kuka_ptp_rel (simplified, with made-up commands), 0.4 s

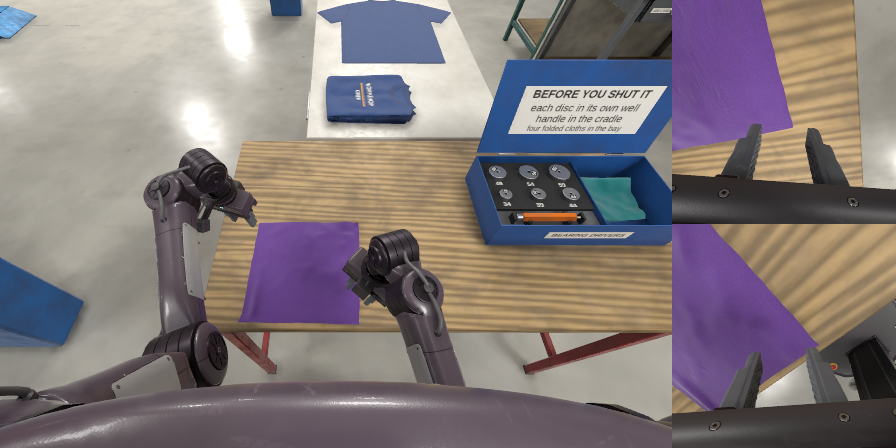R joints -14 -8 -15 112 -10 -95 -118, 379 -53 97, 5 20 -98, -64 -75 -19, 42. L joints 23 -4 20 79 -60 -94 22, 562 231 117, 15 -9 -98, 34 94 -3, 42. Torso joints 909. Base. Head 0 56. Camera 126 1 748, 56 0 -83, 0 -100 0

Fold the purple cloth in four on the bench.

R: PTP_REL {A1 2.57, A2 2.11, A3 -4.86, A4 -3.36, A5 -1.47, A6 0.27, A7 0.93}
R: GRIP(45.7)
L: PTP_REL {A1 0.61, A2 1.87, A3 -7.16, A4 -3.58, A5 4.93, A6 2.44, A7 4.49}
L: GRIP(45.7)
